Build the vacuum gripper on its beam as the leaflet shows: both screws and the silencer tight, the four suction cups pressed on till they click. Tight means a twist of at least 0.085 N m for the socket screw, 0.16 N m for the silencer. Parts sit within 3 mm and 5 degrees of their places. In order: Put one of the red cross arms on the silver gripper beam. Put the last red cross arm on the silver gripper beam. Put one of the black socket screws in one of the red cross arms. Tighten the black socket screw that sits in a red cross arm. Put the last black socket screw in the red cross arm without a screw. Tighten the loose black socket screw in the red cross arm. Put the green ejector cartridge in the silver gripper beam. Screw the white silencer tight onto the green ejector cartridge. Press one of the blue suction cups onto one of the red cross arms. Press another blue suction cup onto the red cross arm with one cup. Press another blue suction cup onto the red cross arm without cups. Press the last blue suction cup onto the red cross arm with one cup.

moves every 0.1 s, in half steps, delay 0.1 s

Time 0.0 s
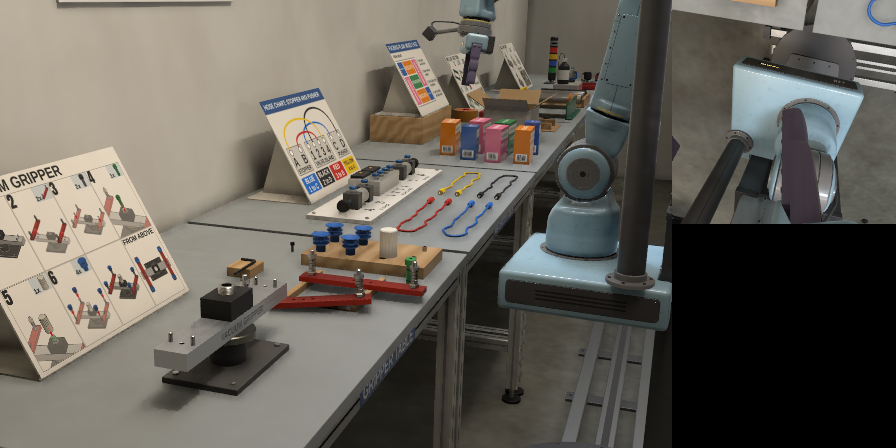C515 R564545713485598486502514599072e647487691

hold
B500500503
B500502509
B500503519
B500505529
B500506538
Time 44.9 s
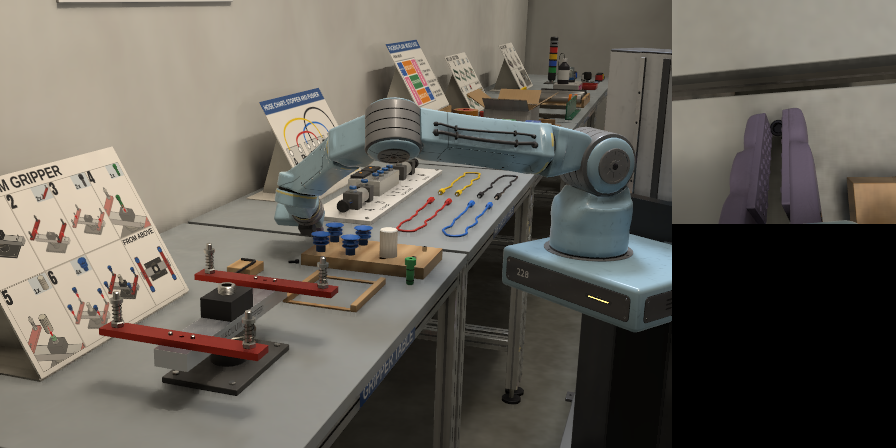C515 R487631731520564574597500474008e522559638

R500456500500498500500
R496450495500496500500
R491456484502494499500
R475462454502484499500
R460466423500470500500
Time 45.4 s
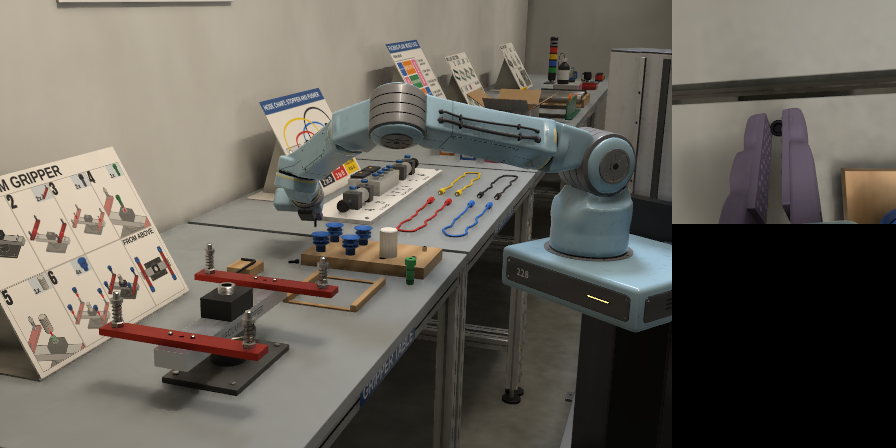C515 R486620728517564575598500479008e526549633

R447472400500460500500
R441474387500456500500e539476426
R440472380500454500500
R445472379500452500500
R450470380500454500500
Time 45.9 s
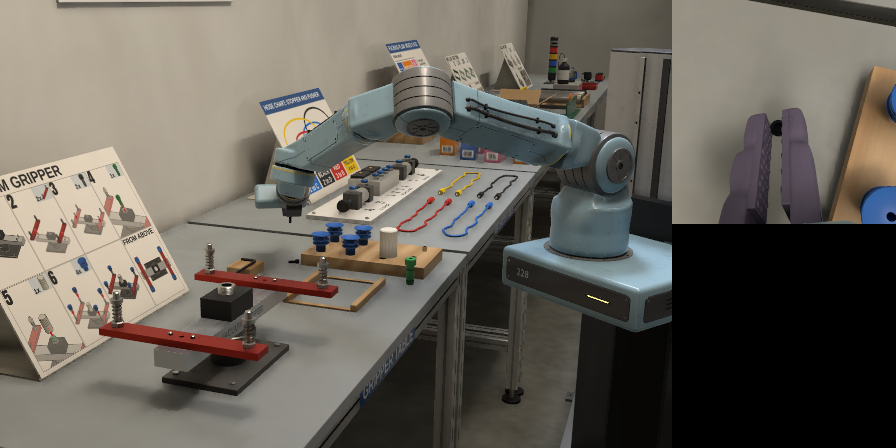C515 R471612699486564576598500518008e537541615

R454468375500454500500
R460466373500454500500
R467466372500454500500
R471466374500454500500
R470466370500452500500
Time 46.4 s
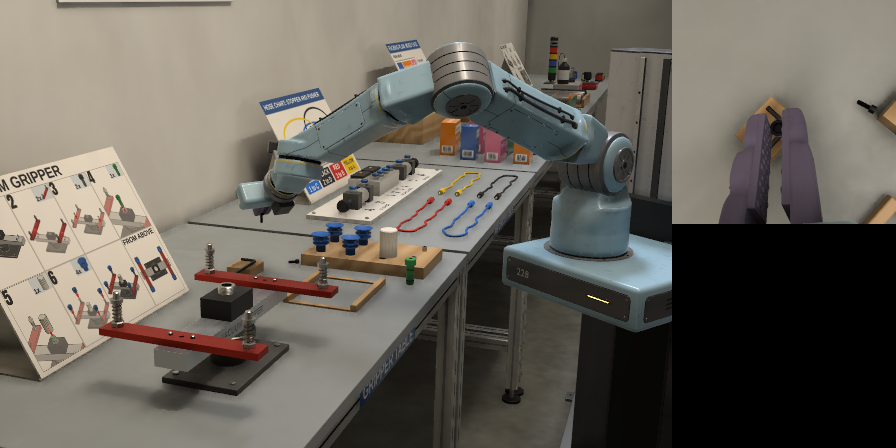C515 R460604668458563565584500555008e547533605

R471464372500454500500
R473464370498454501500
R475464369498454501500e531472492
R475466369500454500500
R475466369500454500500
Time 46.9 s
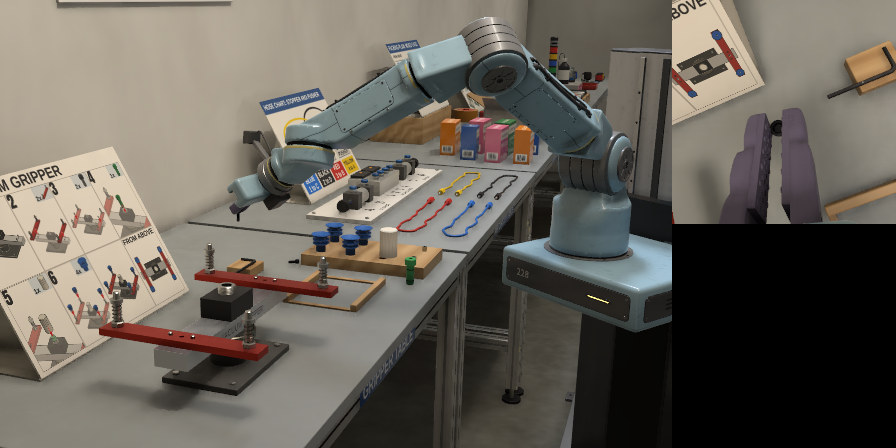C515 R453594632434563540552500586008e558524601

R476468371500454500500
R479476368500452500500
R483486368500452500500
R487496370497454500500
R494508372497454500500
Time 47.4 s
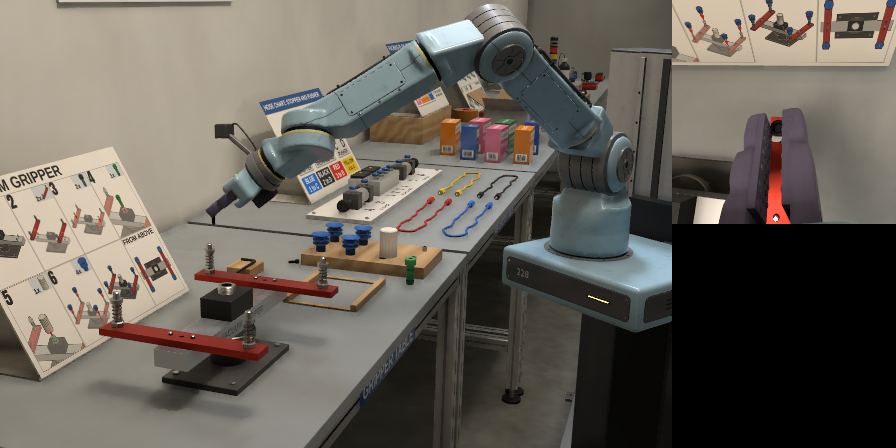C515 R447586592422563504506500600008e558519605

R500524370499452498500
R506536371499452498500
R510546373500452500500
R514554375500454500500
R515556376499454498500
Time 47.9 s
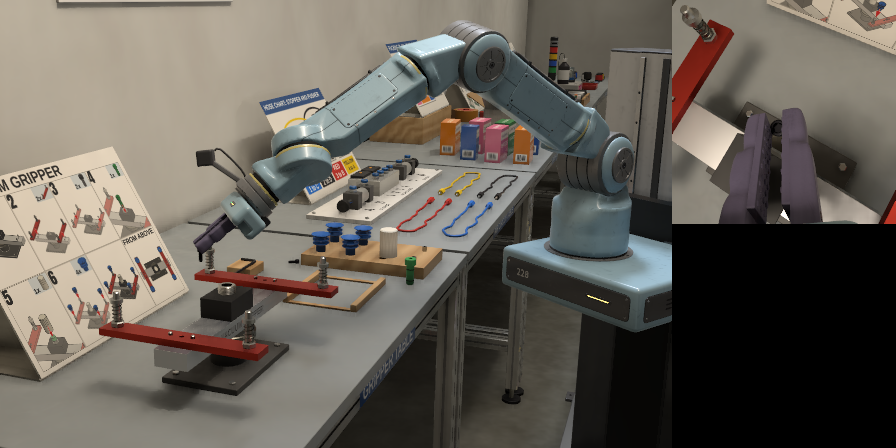C515 R448592559427563473466500594008e550526608

R515554384499456498500
R512544409497464500500
R509532438497476500500
R503516470499488498500
hold
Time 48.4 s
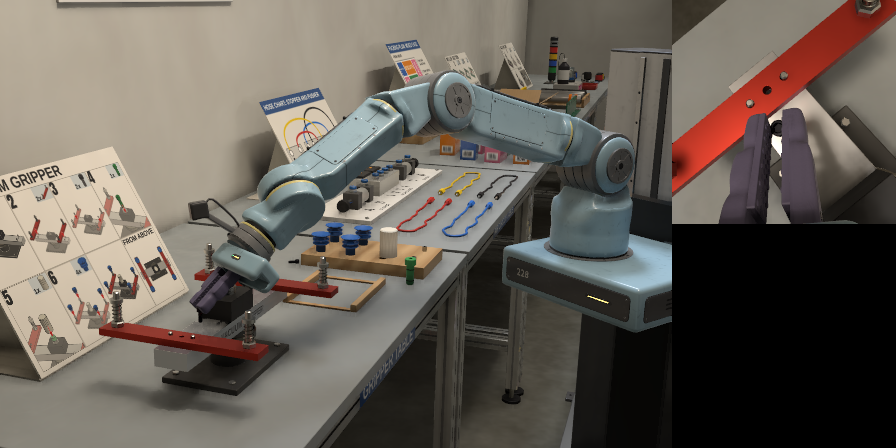C515 R451604532440562449436501577008e538545610

hold
hold
R488498484
R477494470500498500500e484570492
R482498466500496500500e484580492
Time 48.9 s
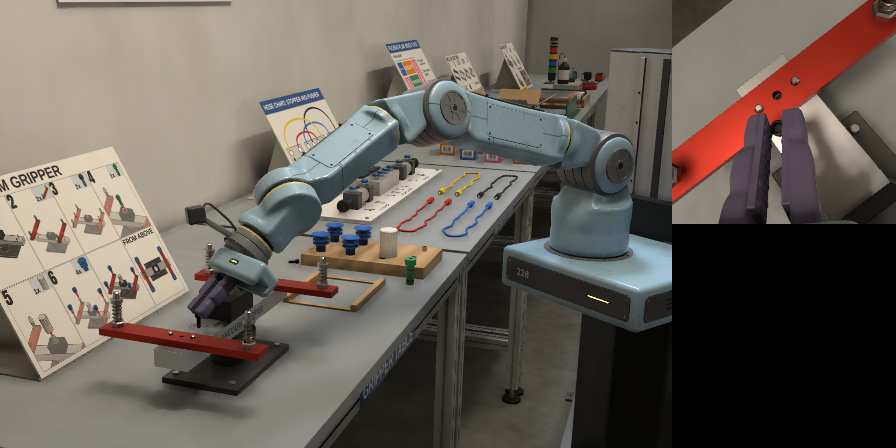C515 R450604528442563448434501575008e535554610

R481500484498500501500e490568493
R486504498e493540498
R492508503500502500500e496518498
hold
hold
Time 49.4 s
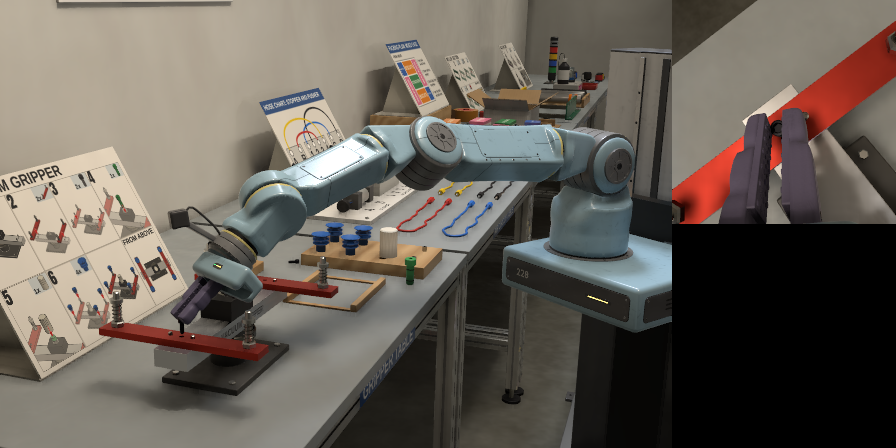C515 R446604526442563448434502575008e534564609

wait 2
R500500500
R498502501
R498504501
R497508500
R500510500
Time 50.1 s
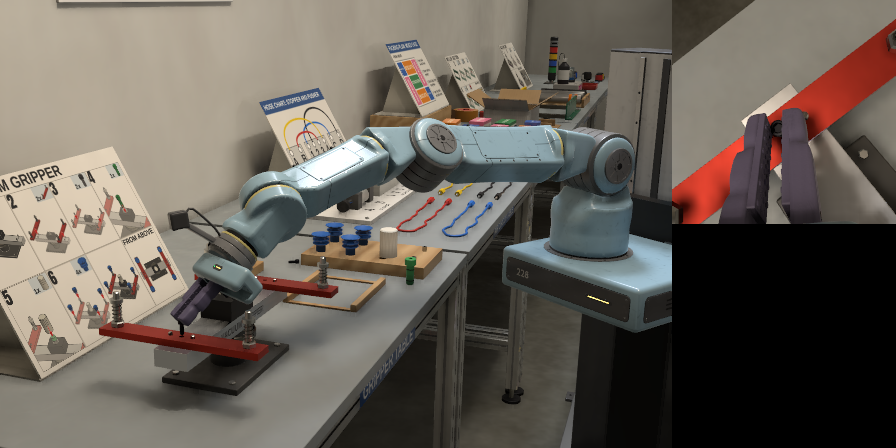C515 R446605526442563448434502575008e534565609

R500510500
R500508500
R500510500
R500506500
R500502500
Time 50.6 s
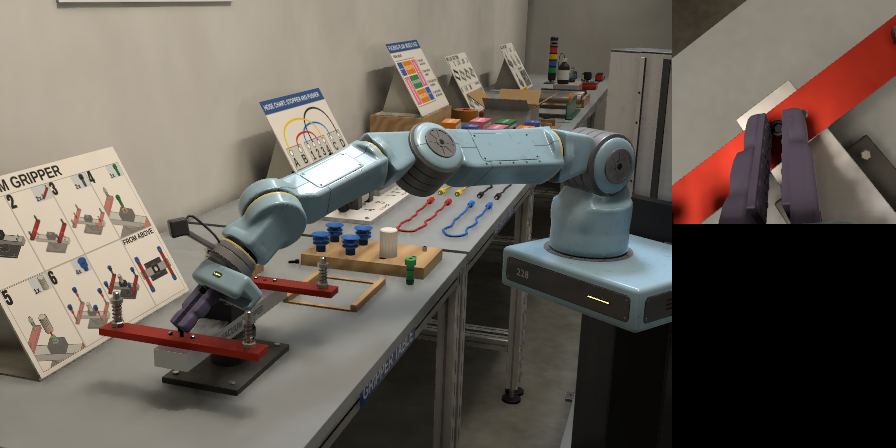C515 R446607526442563448434502575008e534566609

hold
hold
R500500500500500500515
R500500500500500500504
R498500501
hold
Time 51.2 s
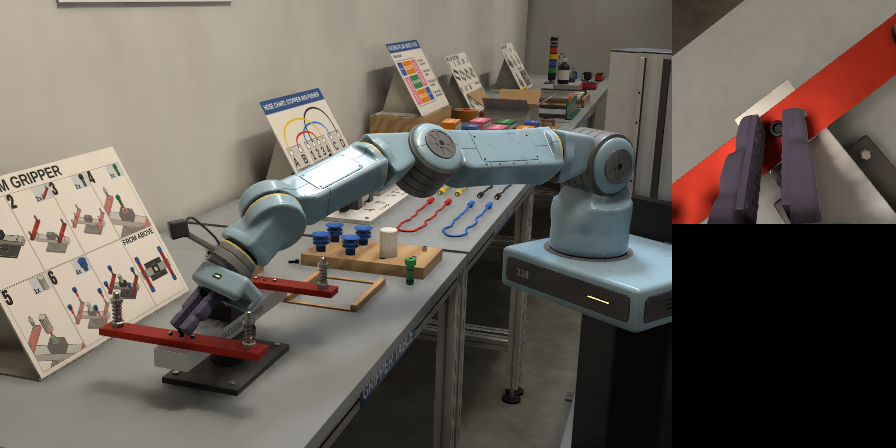C515 R446608526442563448434502576017e534567608

R498500501
hold
hold
R500480500500502500500
R500462500496506498500
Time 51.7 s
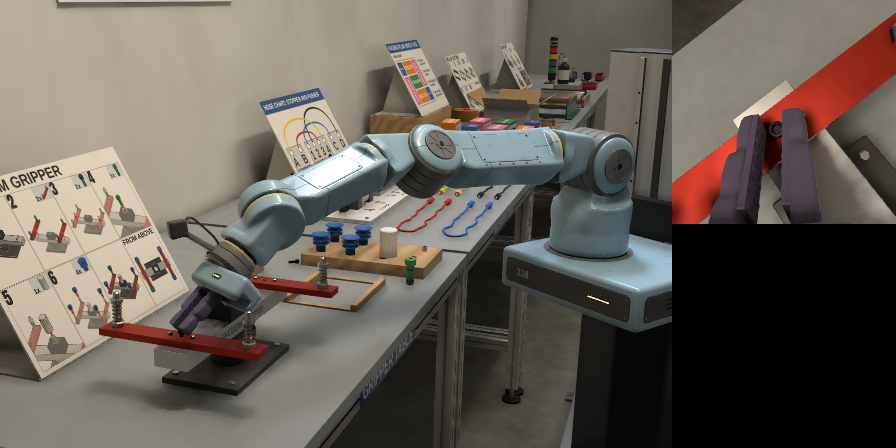C515 R445607526442563448435502576012e534567608

R502466496483518488500
R504480495471532474500
R502482493460544467500
R500476497454552462500
R500478497453554460500
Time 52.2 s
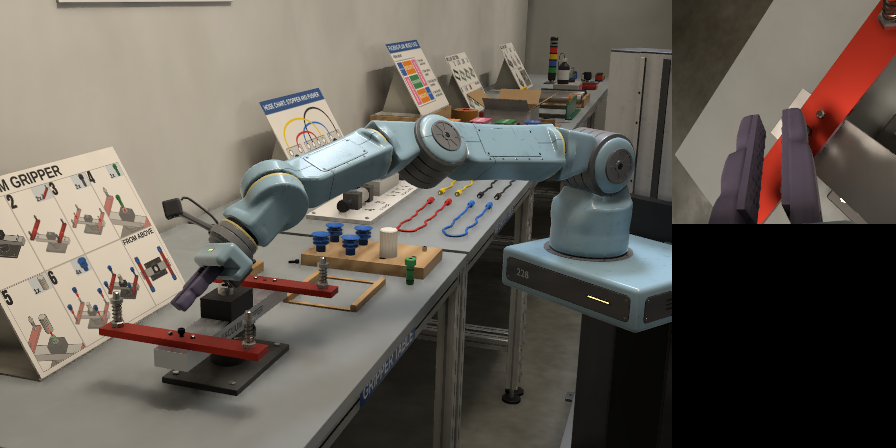C515 R446599525440562449461533586012e535562607

R502478496451554462500
R502478496451554462500
R500480500450554463500
R500486497448554461500
R500492497450554463500
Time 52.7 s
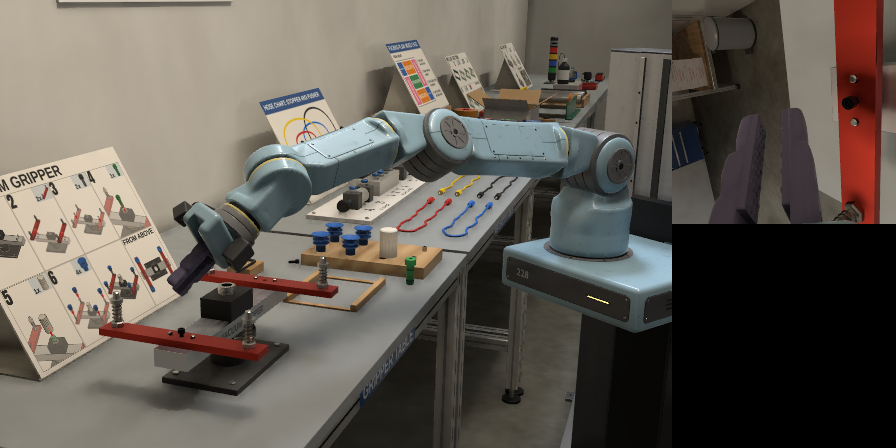C515 R446594524438562451523573564012e537559605

R502498496450554463500
R502502499450552463500
R500508500448552464500
R500514500448554464500
R502518499447554462500
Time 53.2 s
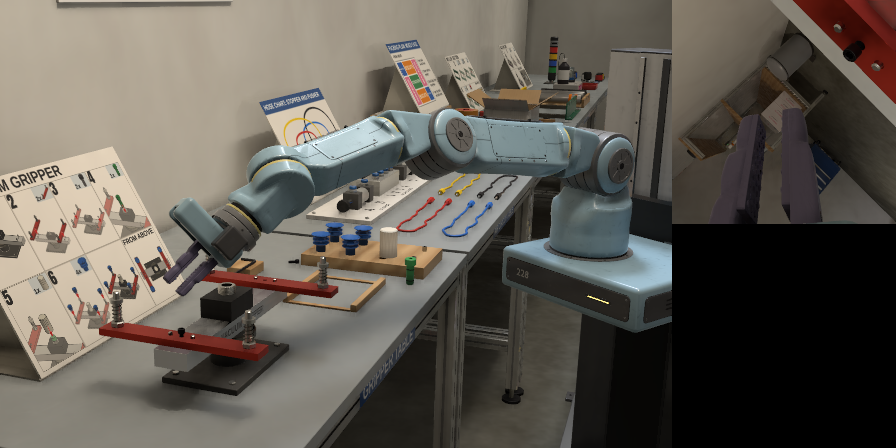C515 R446595524436561453571570494012e539559603

R502522499447554462500
R500524497446552465500
R499522498446552465500
R500522500446552465500
R502520499450550467500e500508497
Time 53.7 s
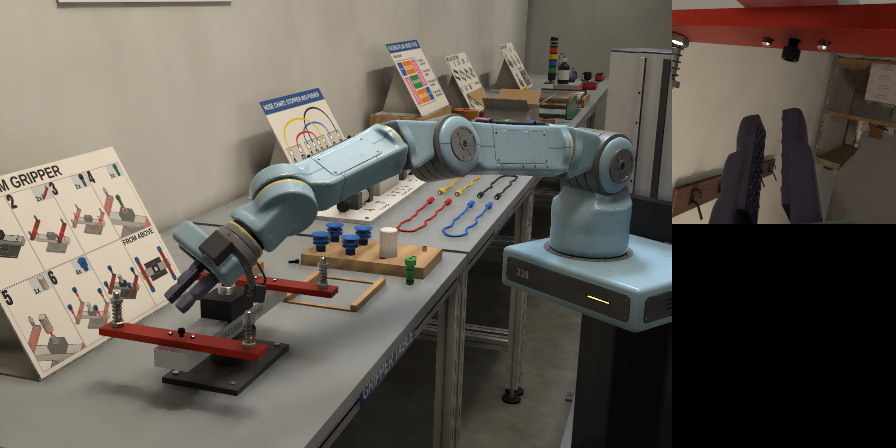C515 R446600523434560455571530436012e540560601

R502516499461538474500e499508498
R498514501472526483500
R500506500486514491500
hold
hold
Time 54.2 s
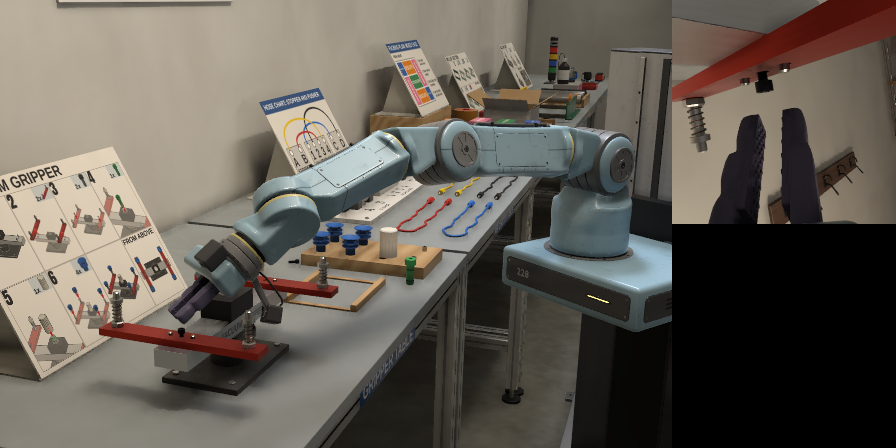C515 R447604523433560456554498416012e540562601

R500500500500500500500
hold
R500502500
R503508500
R504516502499500498500
R502518503
R500518503
